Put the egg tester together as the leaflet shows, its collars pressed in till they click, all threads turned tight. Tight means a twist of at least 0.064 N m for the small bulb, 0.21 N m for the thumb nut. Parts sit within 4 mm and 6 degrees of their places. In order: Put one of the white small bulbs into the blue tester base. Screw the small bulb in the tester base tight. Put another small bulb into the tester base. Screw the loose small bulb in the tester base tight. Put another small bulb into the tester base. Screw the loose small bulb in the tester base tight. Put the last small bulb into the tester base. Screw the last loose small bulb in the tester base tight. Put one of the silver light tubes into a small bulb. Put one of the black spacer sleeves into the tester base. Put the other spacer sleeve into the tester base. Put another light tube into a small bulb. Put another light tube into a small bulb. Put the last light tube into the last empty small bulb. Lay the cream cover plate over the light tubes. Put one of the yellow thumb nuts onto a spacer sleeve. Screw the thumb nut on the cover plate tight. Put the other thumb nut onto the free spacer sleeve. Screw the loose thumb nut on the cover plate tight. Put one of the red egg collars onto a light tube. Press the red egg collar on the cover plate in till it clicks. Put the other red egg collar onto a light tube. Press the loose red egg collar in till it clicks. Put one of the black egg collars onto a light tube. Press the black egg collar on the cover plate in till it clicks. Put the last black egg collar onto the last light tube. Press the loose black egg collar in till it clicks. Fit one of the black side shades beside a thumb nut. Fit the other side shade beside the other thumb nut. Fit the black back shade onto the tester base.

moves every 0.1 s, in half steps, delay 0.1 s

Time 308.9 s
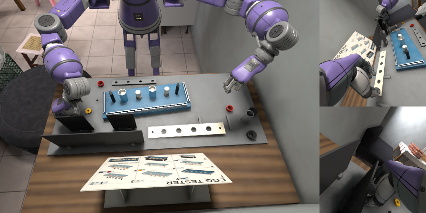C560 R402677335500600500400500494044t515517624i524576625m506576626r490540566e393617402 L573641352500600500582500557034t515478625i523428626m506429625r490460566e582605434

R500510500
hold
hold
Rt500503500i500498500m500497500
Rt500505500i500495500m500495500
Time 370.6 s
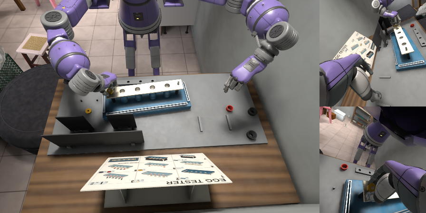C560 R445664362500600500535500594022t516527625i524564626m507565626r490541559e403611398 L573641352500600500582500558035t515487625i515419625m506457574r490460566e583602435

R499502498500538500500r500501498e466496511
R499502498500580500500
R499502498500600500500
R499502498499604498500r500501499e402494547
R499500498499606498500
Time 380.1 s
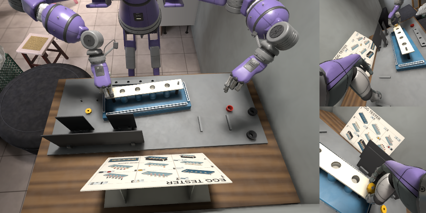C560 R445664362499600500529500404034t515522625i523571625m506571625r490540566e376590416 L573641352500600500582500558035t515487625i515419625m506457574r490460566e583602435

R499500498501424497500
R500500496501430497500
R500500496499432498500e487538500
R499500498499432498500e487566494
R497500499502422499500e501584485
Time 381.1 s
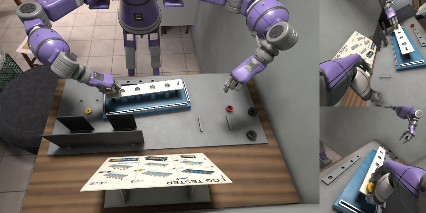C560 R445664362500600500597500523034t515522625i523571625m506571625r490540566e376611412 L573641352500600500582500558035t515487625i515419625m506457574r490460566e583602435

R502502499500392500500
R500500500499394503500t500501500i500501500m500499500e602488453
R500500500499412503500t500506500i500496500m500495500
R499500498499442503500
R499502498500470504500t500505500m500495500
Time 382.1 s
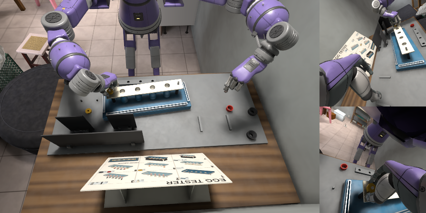C560 R445664362500600501535499594025t515525625i523565626m506566626r490540566e403612398 L573641352500600500582500558035t515487625i515419625m506457574r490460566e583602435

R499502498498566501500t500511497i499494498m500494498r500500499e439496519
R497500497500594500500t502520494i498489496m499489496r500500497
R497500497500604500500t503529489i497484494m499485493
R499500498500606500500t504529489i497483494m499484493r500500497e403494553
R499500498499606498500r500500497
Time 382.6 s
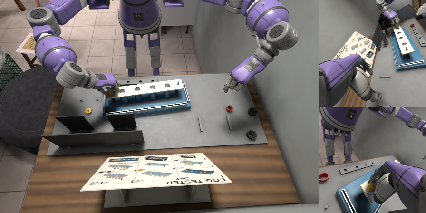C560 R445664362499600500586501550020t515529624i524563625m506565625r490540563e388612404 L573641352500600500582500558035t515487625i515419625m506457574r490460566e583602435

R497500497499604498500e421480557
R497500497499604498500r500501497
R497500497497598499500r500501497e454460543
R497500499497584499500
R497500499499580498500r500501498
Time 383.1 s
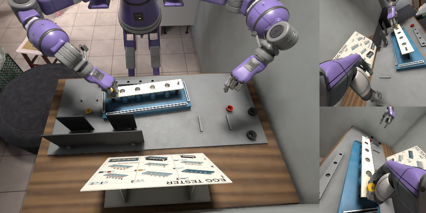C560 R445664362499600500593501463020t515529624i524563625m506564625r490541558e370606417 L573641352500600500582500558035t515487625i515419625m506457574r490460566e583602435

R497500499500578500500
R497500499500574500500e496494501
R497500499498576501500r500501499e502524495 Le500502500
R497500499498586501500t504524491i498486495m500487494
R497500499500598500500t505527491i497485495m500485494r500501499
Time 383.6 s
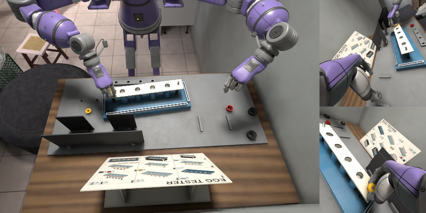C560 R445664362500600500546500411020t513529624i524563625m506565625r490542557e368603419 L573641352500600500582500558035t515487625i515419625m506457574r490460566e583602435

R497500499500602500500t506528489i497484494m500484493
R497498499499594503500t506525491i496485495m499486494
R497498499499558503500t509528489i496484494m499484493
R496498500500522500500
Rt512529489
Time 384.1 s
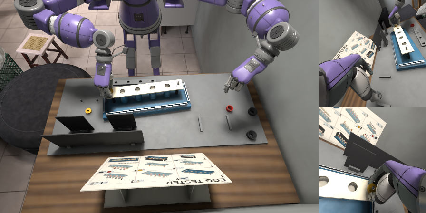C560 R445664362500600500478500403019t510529623i525562625m506564625r490543556e379604410 L573641352500600500582500558035t515487625i515419625m506457574r490460566e583602435

hold
R496498500501510502500
R496500500501550502500
R496498500500578500500t513529489e561500464
R498498501500558500500
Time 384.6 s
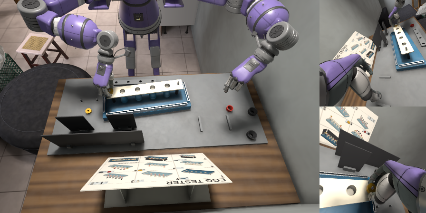C560 R445664362500600500463500407019t511528624i524562625m506563625r490543556e383605407 L573641352500600500582500558035t515487625i515419625m506457574r490460566e583602435

Rt515530489m499487495
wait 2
Rt516530488i497484494m499487494
hold
R501498502t517530488
hold
Rt518530488
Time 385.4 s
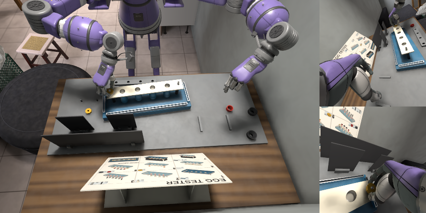C560 R445664362500600500441500419018t510529624i525562625m506562625r490543556e388604404 L573641352500600500582500558035t515487625i515419625m506457574r490460566e583602435

Ri496483493
hold
Rt515529488m499488494
Rt509514496i498492497m500494497
Rt500499500i501500500m501500500
Ri500501500m500501500
R502498499t501498500i500501500m500501500
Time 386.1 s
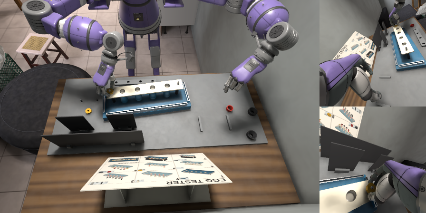C560 R445664362500600500441500419020t510528624i525563625m507563625r490543556e388604404 L573641352500600500582500558035t515487625i515419625m506457574r490460566e583602435

Rt501498500i499502500m499501500
Rt501497500i500503500m500503500
Rt503492500i499509500m500509500r500498504
Rt503495501r500497506
Rt503497501i499505500m500505500r500497507
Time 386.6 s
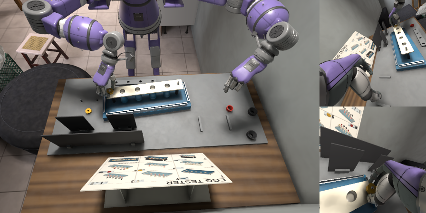C560 R445664362500600500441500419028t511524624i525567626m506567625r490543556e388604404 L573641352500600500582500558035t515487625i515419625m506457574r490460566e583602435

Rt502500500r500499506
hold
hold
hold
R500496500r500500501
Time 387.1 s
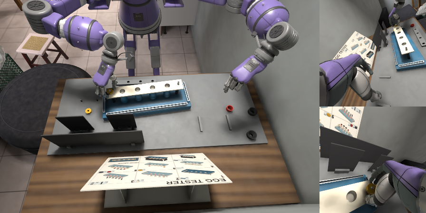C560 R445664362500600500441500419038t515520624i524573626m506574625r490540565e388604404 L573641352500600500582500558035t515487625i515419625m506457574r490460566e583602435

R500482500
R500466500
R500454500
R501454502
R500472500
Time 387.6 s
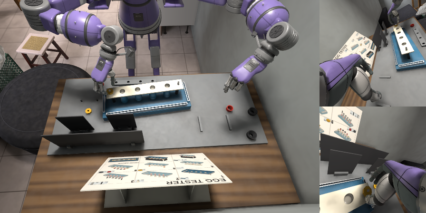C560 R445656362500600500441500419038t515520624i524573626m506574625r490540566e388602405 L573641352500600500582500558035t515487625i515419625m506457574r490460566e583602435

R500490500e503488501
hold
hold
hold
hold
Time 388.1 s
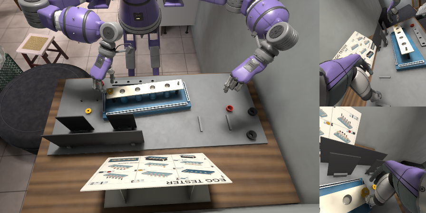C560 R445654362500600500441500419038t515520624i524573626m506574625r490540566e388599405 L573641352500600500582500558035t515487625i515419625m506457574r490460566e583602435

B500498500
B502492500
B505484500
B508476500
B510471500
B510470500
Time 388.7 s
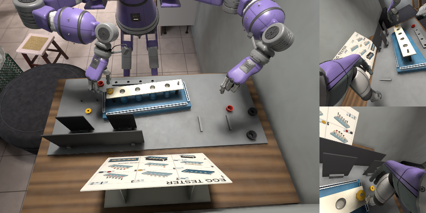C560 R441654360500600500441500419038t515520624i524573626m506574625r490540566e382599403 L569641351500600500582500558035t515487625i515419625m506457574r490460566e577602433

B509473500
B507480500
B504487500
hold
hold
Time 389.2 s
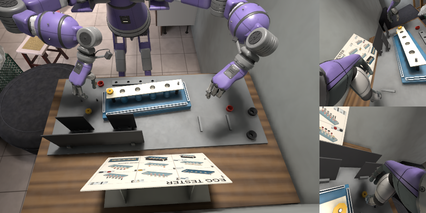C560 R426654354500600500441500419038t515520624i524573626m506574625r490540566e370599398 L554641345500600500582500558035t515487625i515419625m506457574r490460566e564602428

hold
hold
hold
hold
hold
